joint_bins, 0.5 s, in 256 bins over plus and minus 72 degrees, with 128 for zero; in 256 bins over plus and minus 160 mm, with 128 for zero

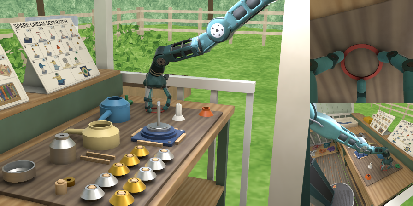R joints -21 42 30 -34 -45 -122, 604 155 29, -1 0 -100, -95 30 1, 69, tips 0 -45 153, 37 21 153, -36 21 153. Torso joints 811. Base. Camera -604 1316 491, 70 -67 -26, -69 -72 0

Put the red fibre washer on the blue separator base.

128 129 126 127 129 129 87 128 131 127 124 126 127 132 126 127 128 128 128 128
